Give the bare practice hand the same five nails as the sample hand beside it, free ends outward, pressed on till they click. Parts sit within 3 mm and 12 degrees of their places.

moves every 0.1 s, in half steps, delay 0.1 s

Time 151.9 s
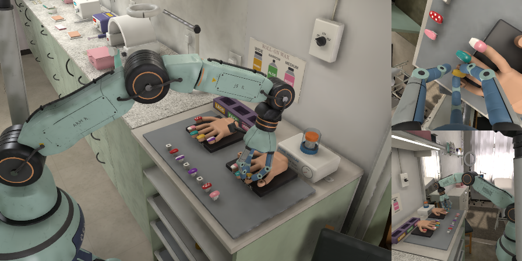C534 R537664432476595481581531550020t500479647i515507647m485507648e469583428

hold
R500504500
hold
hold
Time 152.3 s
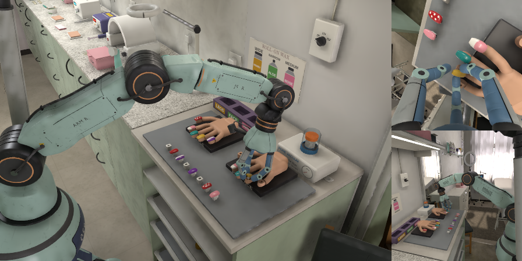C534 R537665432476595481581531550020t500479647i515507647m485507647e469583428

hold
R499502502
hold
hold
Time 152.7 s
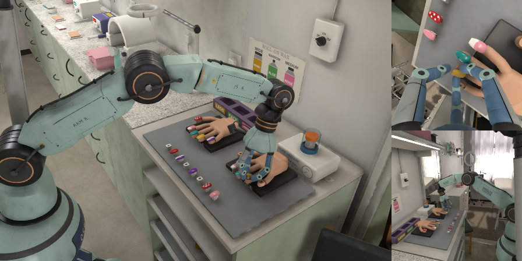C534 R536665432476595481581531550020t500479647i515506647m485507647e469583428

hold
R501500498
hold
hold
hold
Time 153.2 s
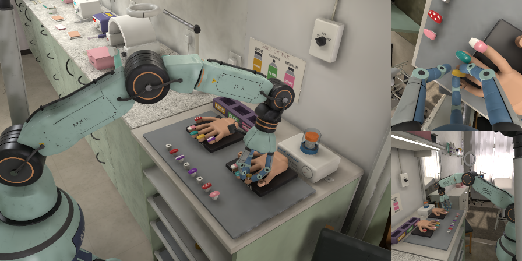C534 R537665432476595481581531550020t500479647i515506647m485507647e469583428

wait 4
Ri499500500
hold
hold
hold
Ri498500499m501500500
